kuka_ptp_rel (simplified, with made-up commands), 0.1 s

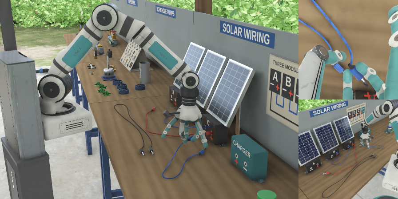R joints 36 33 100 -5 48 -56, 489 -326 65, -7 -3 -100, 91 41 -7, 28, tips 0 -20 144, 97 -32 141, 14 18 146, -14 18 146, -98 -32 141. Torso joints 679. Base. Camera -403 -1512 719, 49 82 -31, 85 -52 -3

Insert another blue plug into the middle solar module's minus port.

PTP_REL {A1 -1.93, A2 -1.04, A3 1.75, A4 0.33, A5 -0.59, A6 3.80}
GRIP(26.4)
